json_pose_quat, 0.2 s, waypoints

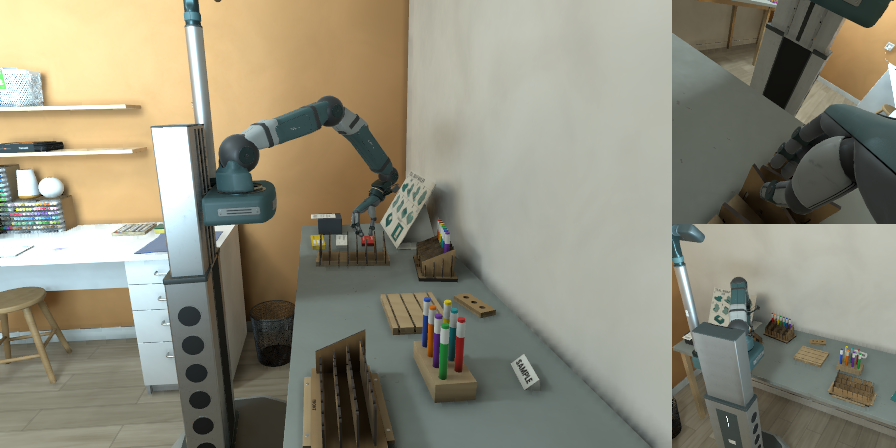R 470 188 117, 3 -32 -95, -100 -10 1, 17, tips 15 31 125, 21 63 126, 4 63 125. Base. Camera 177 -1230 534, 12 96 -26, 99 -14 -2
{"arm": {"position": [0.470, 0.188, 0.117], "rotation": [0.111, 0.731, -0.663, 0.118], "gripper": 0.017, "thumb": [0.015, 0.031, 0.125], "index": [0.021, 0.063, 0.126], "middle": [0.004, 0.063, 0.125]}, "base": [0.000, 0.000, 0.000]}

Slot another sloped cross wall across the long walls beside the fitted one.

{"arm": {"position": [0.471, 0.188, 0.093], "rotation": [0.107, 0.728, -0.667, 0.120], "gripper": 0.009, "thumb": [0.015, 0.038, 0.125], "index": [0.021, 0.057, 0.126], "middle": [0.004, 0.058, 0.125]}, "base": [0.000, 0.000, 0.001]}
